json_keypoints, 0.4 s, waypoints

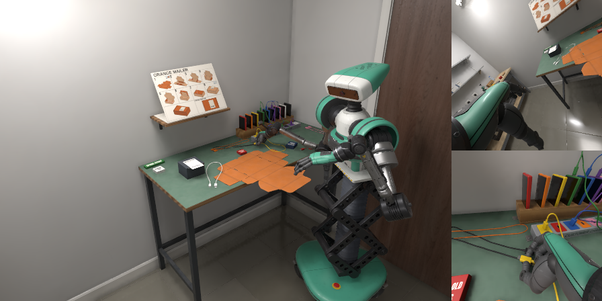R 390 -589 864, 53 -3 -85, -6 -100 0, 1, tips 17 35 106, 18 59 108, 6 44 64, -10 41 57, -21 41 52. L 370 341 1129, 24 -13 -96, -84 46 -27, 96, tips 15 12 123, 21 -106 124, 4 -106 125, -13 -107 122, -28 -104 102. Base. Camera 826 1401 1763, -10 -90 -42, -99 13 -4
{"right": {"points": [327.2, -585.1, 965.6, 391.0, -578.1, 863.7, 389.8, -599.3, 863.7], "thumb": [17.5, 35.2, 106.2], "index": [18.5, 59.2, 107.7], "middle": [6.5, 43.5, 64.1], "ring": [-9.6, 41.3, 57.0], "little": [-21.4, 40.7, 52.3]}, "left": {"points": [341.4, 357.4, 1244.4, 320.8, 368.3, 1113.2, 418.8, 314.7, 1144.6], "thumb": [15.1, 12.0, 123.1], "index": [21.1, -105.7, 124.2], "middle": [4.0, -106.2, 125.3], "ring": [-12.5, -106.9, 121.5], "little": [-28.1, -104.4, 102.2]}, "base": [0.0, 0.0, 0.000]}

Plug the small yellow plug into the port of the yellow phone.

{"right": {"points": [327.2, -585.1, 977.2, 390.9, -578.7, 875.1, 389.8, -598.7, 875.2], "thumb": [17.8, 39.1, 104.1], "index": [19.3, 55.1, 106.1], "middle": [6.5, 44.3, 63.3], "ring": [-10.6, 43.3, 56.0], "little": [-21.0, 40.5, 52.1]}, "left": {"points": [341.4, 357.5, 1244.3, 320.8, 368.4, 1113.0, 418.7, 314.8, 1144.5]}, "base": [0.1, -0.1, 0.000]}
